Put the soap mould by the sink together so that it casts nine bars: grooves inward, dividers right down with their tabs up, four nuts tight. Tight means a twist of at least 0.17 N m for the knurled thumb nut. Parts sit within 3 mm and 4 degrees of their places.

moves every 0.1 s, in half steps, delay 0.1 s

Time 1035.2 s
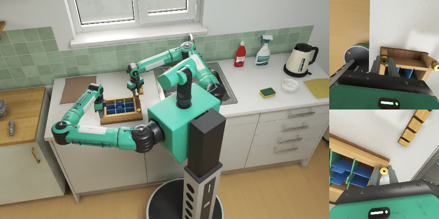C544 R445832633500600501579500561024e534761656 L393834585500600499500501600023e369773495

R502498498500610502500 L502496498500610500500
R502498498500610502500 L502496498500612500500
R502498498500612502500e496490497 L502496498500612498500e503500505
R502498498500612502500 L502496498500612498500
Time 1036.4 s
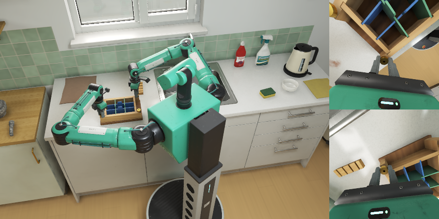C544 R445833633499600501479500402024e533753654 L393834585500600500564499423023e369773494

R502498500500612500500 L502496498500610498500
R502498500502612500500 L502496498498612498500e501498506
R502498500502612502500 L502496498500612500500
R502498500500612502500e493482493 L502496498500612500500
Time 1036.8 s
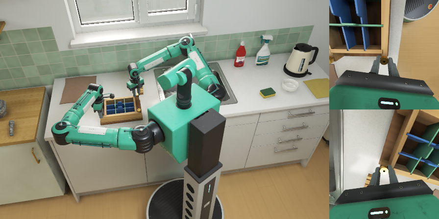C544 R445833633500600501415500448024e532749653 L393834585501600499489500401023e369773494

R502496500500610500500 L502496498500610500500
R502496500502612500500 L502496498500612500500
R504496501502612500500 L502496498500610500500e501500506
R504496501502604502500 L502496498500604498500
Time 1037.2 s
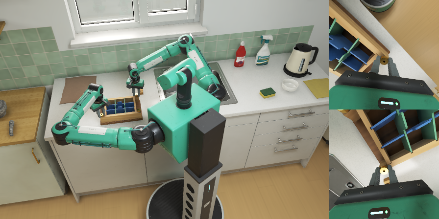C544 R445833633500600501407500536024e530744650 L393834585500600499415500448023e369773494

R504496501500566502500 L502496498500566498500
L502496498500526500500
hold
hold
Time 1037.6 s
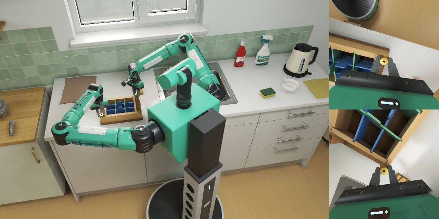C544 R445833633500600500421499562024e530742650 L393834585501600499403500475023e369773494

hold
R504496501502500500510 L502496498500500500510
R504496501502500500509 L502496498500500500509
hold
hold
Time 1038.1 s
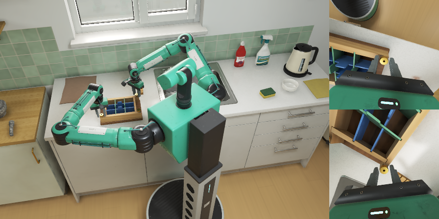C544 R445832633499600501422499562033e530742650 L393834585501600500403500475032e369773494

R502500498500492500500 L504498501500492500500
R502500498500454500500 L504498501500454500500
R502498498500414498500e501518506 L502498500500414500500e501496506
R502498498498394498500 L502498498500394502500
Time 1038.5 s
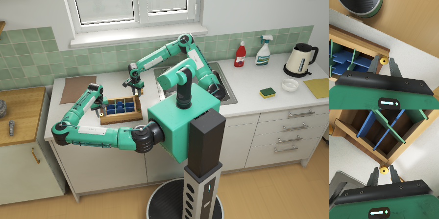C544 R445833633499600501410499543033e530743650 L393834585501600500411501455032e369773494

R502498498500388500500 L502496498500390502500
R504498501500390500500e505518507 L504498499500390500500e501500506
R504500499500388500500 L502498500500388500500
R500498498500388500500 L502498500500388502500
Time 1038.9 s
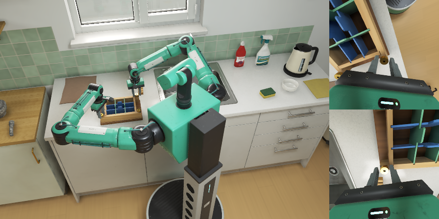C544 R445833633500600501406500465033e532747652 L393834585501600500471500404032e369773494

R502498498500388498500e499520506 L502498498500388502500e501500506
R502498500500390498500 L504498499500390500500
R502500498500390500500 L502498498500388500500
R502500498500390500500e503518505 L502498498500388500500e501500506
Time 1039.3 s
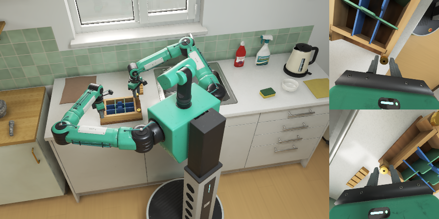C544 R445833633500600501462501407033e532750653 L393834585501600500550499413032e369773494

R502498498500390500500 L502498500500390502500
R502498500500390500500 L502496500500390502500
R504498501500388498500 L502496498500388500500e501500504
R502498498500388498500 L502498498500388500500
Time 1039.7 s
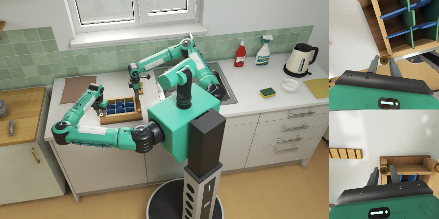C544 R445833633499600501540501408033e533754654 L393834585500600500597500477032e369773495

R502498498500388500500 L502498498500390500500
R502498498500388500500e502514502 L504498499500388500500e501500506
R502498498500388498500 L502498500500388502500
R502498498500390498500 L502498500500390502500
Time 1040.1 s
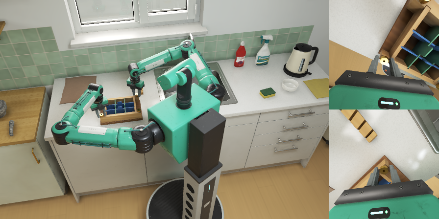C544 R445833633499600501595501467033e534757655 L393834585500600499583500555032e369773494

R502498500498390500500 L502498498500390500500e501502506
R504500501498390500500 L502498498500390500500
R502498498500390500500 L502498498500390500500e501498504
R502500498500390498500 L504500499500390502500
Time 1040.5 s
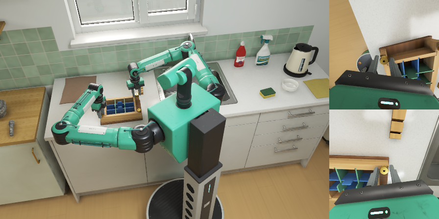C544 R445832633499600500589501546033e534759656 L393834585501600499518501598032e369773495

R502498498500388498500 L502496498500388502500
R502498498500388500500e496508499 L502496500500388502500e501500504
R502498498500396500500 L502498500500396500500
R504498499500434500500 L504498499502434500500
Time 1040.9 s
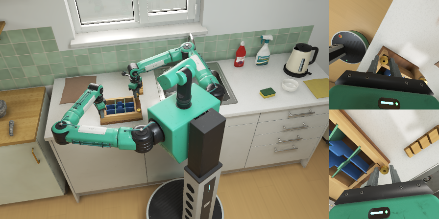C544 R445833633500600500528500596033e534762656 L393834585500600499441501581032e369773495

R502498500500476500500 L502498498500476500500
R502498500 L502498498500496502500
R502498498502500500480 L502498500500500500480
hold
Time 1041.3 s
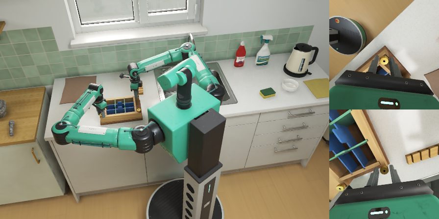C544 R445833633500600500509500600031e534762656 L393834585500600499426501567032e369773495

R502498498500500500500
L502498498
R502498498500508500500 L502498498500508502500
R502498498500546500500 L502498498500546500500
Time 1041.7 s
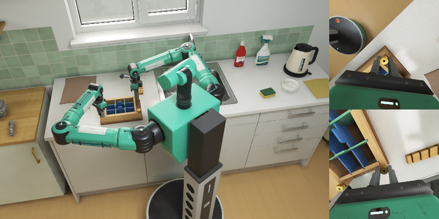C544 R445833633500600501509499600023e534762656 L393834585501600499427501568023e369773495

R502498498500586502500 L502498498500586500500e501498506
R502498498500606502500 L502498498500606500500
R502498498500610502500 L502498498500612498500
R502498498500610502500 L502498498500612498500e501498504
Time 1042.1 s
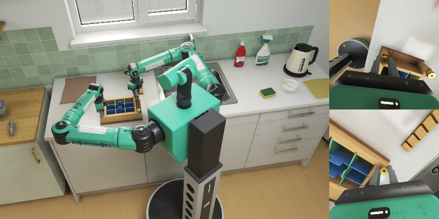C544 R445833633500600501565500576023e534761656 L393834585500600499479501598023e369772495

R502498498500612502500e496490497 L502498498500612498500
R502498498500612502500 L502498498500610500500
R502498498500612502500 L502498500500612500500
R502498498502610502500 L502498500500610500500
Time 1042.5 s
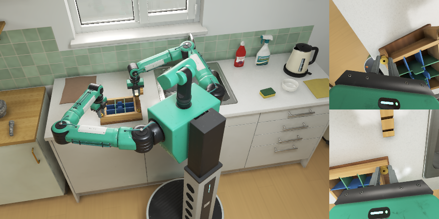C544 R445833633500600500600500505023e534759656 L393834585500600499557500582023e369772494

R502498498502612502500e498490498 L502498500500612498500
R502498498500612502500 L502498500500612498500
R502498498500612502500e495484495 L502498500500610500500e499500504
R502498498502612502500 L504496501500612500500
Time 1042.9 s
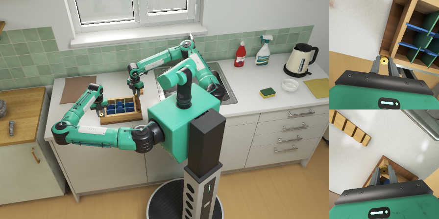C544 R445833633500600500572500431023e533757655 L393834584500600499599500515023e369773494

R502498498502610502500 L504496501500612498500
R502498498502612502500 L504496501500612498500e501502506
R502496498502610502500 L504496501500610498500
R502496498502612502500 L504496501500612498500e501500506
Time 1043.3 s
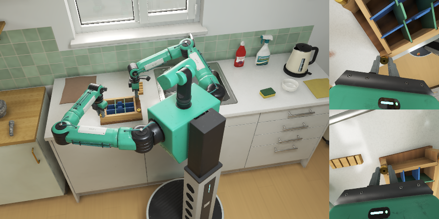C544 R445833633500600500499500400023e533754654 L393834585500600499579499438023e369773495

R502496498502610502500 L504496501500610498500
R502496498502610502500e491482492 L504496501500610498500e501498504
R502496498500610502500 L504496499500610498500
R504496501500612502500 L504496499500612498500
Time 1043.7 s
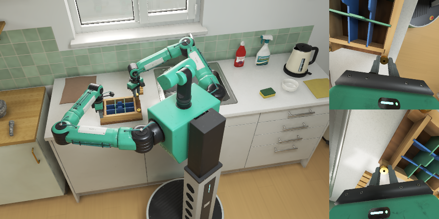C544 R445833633499600501427500431023e532751653 L393834585500600499510499401023e369773494

R504496501500612502500e491482492 L504496499500614498500e501500506
R504496501500612502500 L504496499500612498500
R504496501500612502500 L504496499500612500500
R502496500502612500500 L504496499500612500500e501500506
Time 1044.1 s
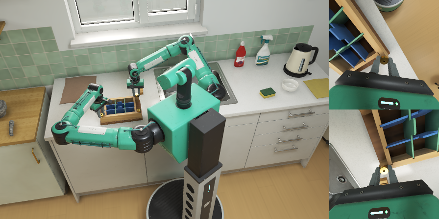C544 R445833633500600500400500506023e531746652 L393834585501600499434500425023e369773494

R504496501502604500500 L504496499500604498500
R502496500500564502500 L504496499500564498500
R502496500500526502500 L504496499500524500500
L504496499500504500500
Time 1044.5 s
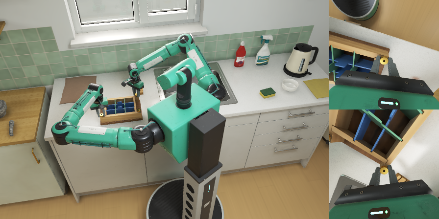C544 R445833633500600500421500561023e530743650 L393834585500600499403500475023e369773495

hold
hold
R502496500502498500510 L504496499500500500510
R504496501502498500509 L502496498500500500509
R504498499
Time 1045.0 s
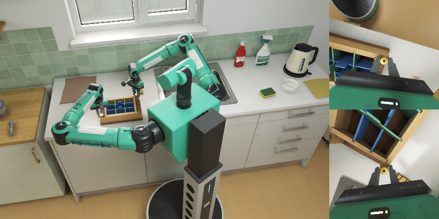C544 R445833633500600501421499562034e530742650 L393834585500600499403500475027e369773495

L502498498
R502498498500494500500 L502498500500492500500
R502498498498456500500 L502498500500454500500
R502498498498414500500e501518506 L502498498500414500500e501498506
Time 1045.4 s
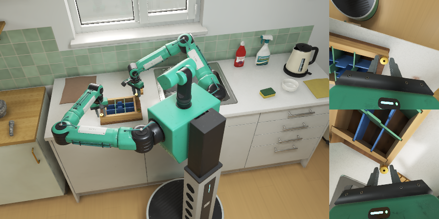C544 R445832633500600501418499557032e530743650 L393834585501600499405500470032e369773494

R502500498500394500500 L504498499500394502500
R502498498500388500500 L504498499500390502500
R504498499500388500500e501520506 L502498498500390500500e501500506
R504500501500388500500 L502498500500388500500
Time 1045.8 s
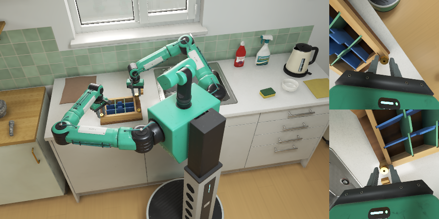C544 R445832633500600501400500494032e531746652 L393834585500600499443500418032e369773494

R502498498500390500500 L502498500500388502500
R502498498500390500500 L502498498500390502500e501500504
R502498500500390500500 L502498498500390500500
R502500500500390500500 L502496498500390500500
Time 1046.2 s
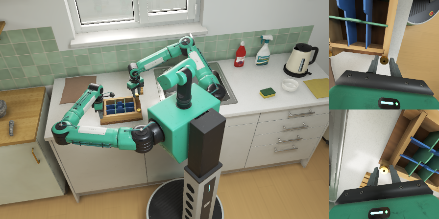C544 R445832633499600501436500423032e532750653 L393834585500600499522499402032e369773494

R502498498500390500500e501518504 L502498498500388502500e501500506
R502500498500388498500 L502498500500388502500
R502498498500388500500 L504498501500388500500
R502498498500388500500e501518504 L502498498500388500500e501498506
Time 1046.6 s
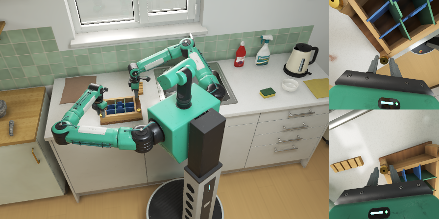C544 R445833633500600501511501401032e533753654 L393834585500600500586500448032e369773494

R504498499500390500500 L502498498500390500500
R502498498500390500500 L502496498500390502500
R502500500500390498500 L502498498500390502500e501502506
R502498500500388498500 L502498500500390500500
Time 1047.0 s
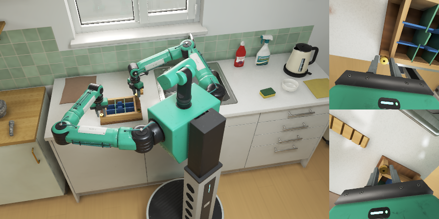C544 R445832633499600500580501440032e534757655 L393834585500600499596500527032e369773494

R502498498500390500500e498510500 L502498500500390500500e501498506
R504500499500390500500 L502498498500388500500
R502498498500388500500 L504496499500388502500
R502496498500388498500 L504498499500388502500e501500506
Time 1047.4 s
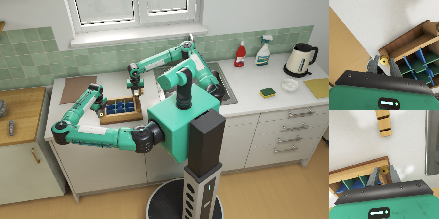C544 R445833633499600501599501517032e534759655 L393834585501600499547501588032e369773495

R502498500500390498500 L502500498500390500500
R502500500500388500500 L502498498500388500500
R504500499500388500500e502514502 L502498498500388502500e501498504
R502498498500396500500 L502498500500396502500
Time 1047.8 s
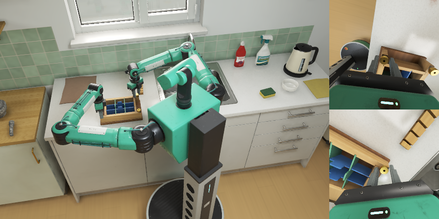C544 R445833633500600501555500583032e534761656 L393834584501600499468501595032e369773495

R502498498500434498500 L502496500502434502500
hold
R502498498500496500500 L502498498500496500500
R502498500500500500480 L502498498500500500480
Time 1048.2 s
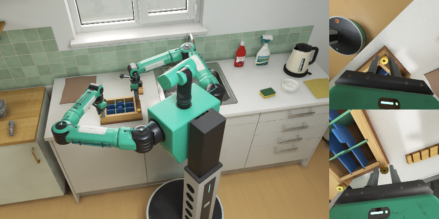C544 R445833633500600501509499600032e534763656 L393834585500600499426501568032e369772495

hold
R502498498
hold
R502498498500508502500 L504498501500508500500
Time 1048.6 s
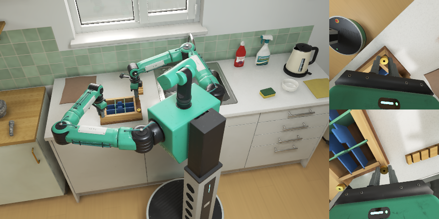C544 R445833633500600501509499600024e534763656 L393834585500600499426501568023e369772494

R502498498500546502500 L504498501500546500500
R502498498500586502500 L504498501500586498500e501500506
R502498498500606502500 L504498501500606498500
R502498498500610502500e494490497 L504498501500612498500
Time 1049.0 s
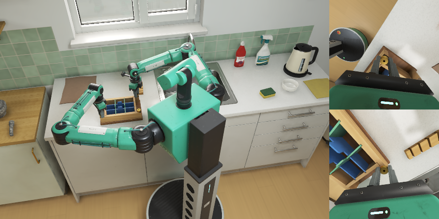C544 R445833633500600500549500587023e534762656 L393834585500600499460501592023e369772495

R502498498500610502500 L504498499500612498500
R502498498500610502500 L504498499500612498500e501500506
R502498498500610502500 L504498499500610500500
R502498498500612502500 L504498499500612500500
